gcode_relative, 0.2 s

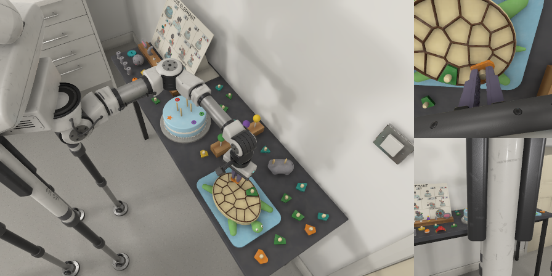R 753 -139 867, -1 -1 -100, -63 78 0, 11. Base. Camera 567 -597 1828, 9 56 -83, 99 -16 0

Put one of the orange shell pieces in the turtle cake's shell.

G91 G1 X-5.7 Y-7.3 Z-8.4 A-0.2 B0.0 C-12.2 S0.0
